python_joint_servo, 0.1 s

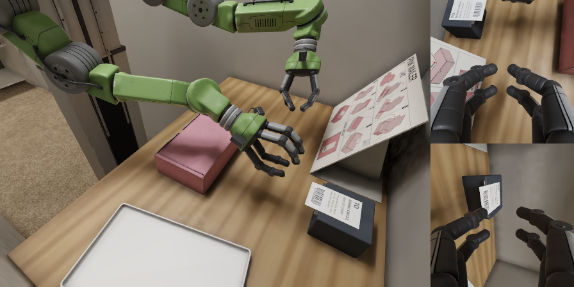R joints -22 -19 48 60 -40 -34 62, 656 -62 952, 94 -1 -35, 35 -1 94, 40, tips 18 -28 146, 18 28 146, -18 28 146, -18 -28 147. L joints 10 1 63 35 69 -107 31, 615 149 966, 25 -53 -81, -97 -15 -20, 13, tips 18 15 147, 18 -15 146, -18 -15 147, -18 15 147. Torso joints 786. Base. Camera 678 -446 1318, -36 64 -68, 86 51 3
right.servo_j([-0.390, -0.332, 0.838, 1.045, -0.695, -0.596, 1.077])
right.gripper.move(0.040)
right.move_thumb(0.018, -0.028, 0.146)
right.move_index(0.018, 0.028, 0.146)
right.move_middle(-0.018, 0.028, 0.146)
right.move_ring(-0.018, -0.028, 0.147)
left.servo_j([0.179, 0.009, 1.101, 0.616, 1.204, -1.876, 0.548])
left.gripper.move(0.013)
left.move_thumb(0.018, 0.015, 0.147)
left.move_index(0.018, -0.015, 0.146)
left.move_middle(-0.018, -0.015, 0.147)
left.move_ring(-0.018, 0.015, 0.147)
torso.move(0.786)
base.move(0.000, 0.000, 0.000)

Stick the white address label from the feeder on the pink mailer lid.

right.servo_j([-0.392, -0.345, 0.844, 1.057, -0.695, -0.599, 1.078])
left.servo_j([0.180, -0.008, 1.114, 0.626, 1.207, -1.881, 0.553])
left.move_index(0.018, -0.016, 0.147)
base.move(0.026, 0.005, -0.001)
